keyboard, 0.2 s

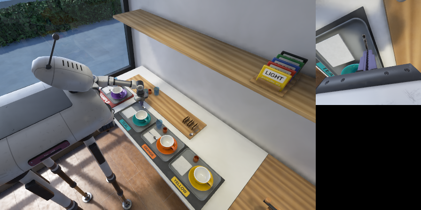R -140 1057 1023, 0 100 1, 85 0 53, 3. Base. Camera 1123, 1 72 69, 100 -1 0

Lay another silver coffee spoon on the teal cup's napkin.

> a39 r2 s21 k1 q4 x3
